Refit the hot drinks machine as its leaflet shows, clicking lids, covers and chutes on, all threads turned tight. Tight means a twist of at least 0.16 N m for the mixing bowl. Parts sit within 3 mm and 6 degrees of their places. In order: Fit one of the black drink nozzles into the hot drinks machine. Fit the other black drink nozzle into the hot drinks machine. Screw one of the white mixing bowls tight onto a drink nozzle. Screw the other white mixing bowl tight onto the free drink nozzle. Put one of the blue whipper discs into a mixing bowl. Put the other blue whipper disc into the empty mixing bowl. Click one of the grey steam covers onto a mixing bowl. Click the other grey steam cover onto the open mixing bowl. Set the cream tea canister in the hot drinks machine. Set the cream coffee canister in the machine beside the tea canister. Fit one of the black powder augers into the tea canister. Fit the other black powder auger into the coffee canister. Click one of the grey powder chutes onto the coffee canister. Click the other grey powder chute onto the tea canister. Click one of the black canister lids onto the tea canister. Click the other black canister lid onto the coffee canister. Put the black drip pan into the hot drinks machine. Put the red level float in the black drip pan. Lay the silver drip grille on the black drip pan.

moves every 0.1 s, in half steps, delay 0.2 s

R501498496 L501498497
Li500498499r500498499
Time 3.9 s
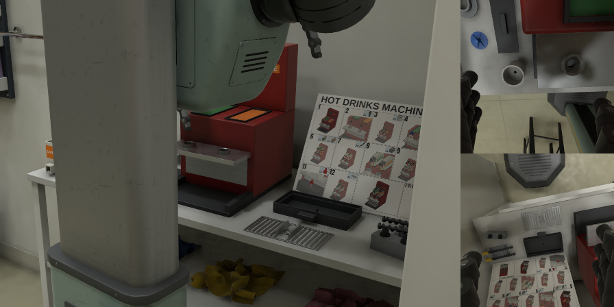C517 R526531534500600499422500562126t500425645i523574647m500574647r477574647e582441486 L457589611500600500578500438126t500576645i523426647m500426647r477426647e408463592

Li500490495r500490495
L499498496i500486493r500486493
Li500480489r500480489
Li500484491r500484491
Li500487491r500487491
Li500491492r500491492
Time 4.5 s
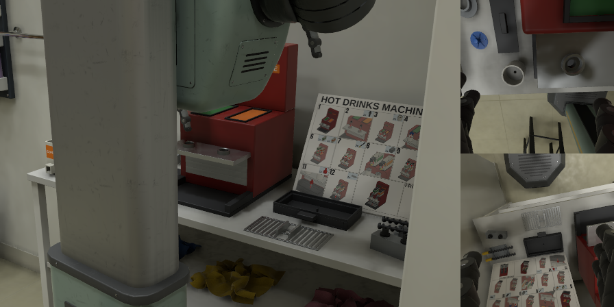C517 R526531534499600499422500562126t500425645i523574647m500574647r477574647e582441486 L457589611500600500578500438126t500576645i523410638m500426647r477410638e408463592

hold
hold
Ri500503499r500503499
Ri500511495r500511495 Li500499500r500499500
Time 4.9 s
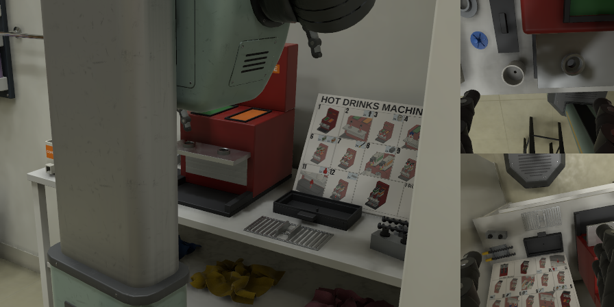C517 R526531534499600499422500562126t500425645i523574647m500574647r477574647e582441486 L457589611500600500578500438126t500576645i523400631m500426647r477400631e408463592

Ri500517491r500517491
Ri500520489r500520489
hold
Ri500513491r500513491
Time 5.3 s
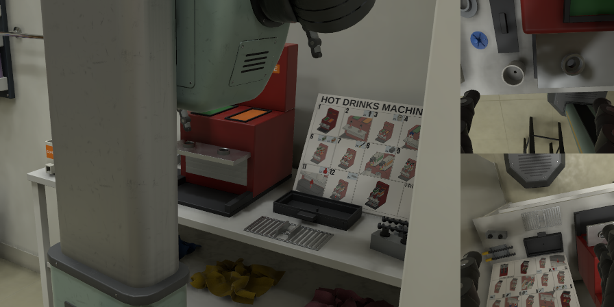C517 R526531534499600499422500562126t500425645i523585641m500574647r477585641e582441486 L457589611500600500578500438126t500576645i523397629m500426647r477397629e408463592

hold
hold
Ri500504496r500504496
Rt500504500m500496500 Lt500496500m500504500
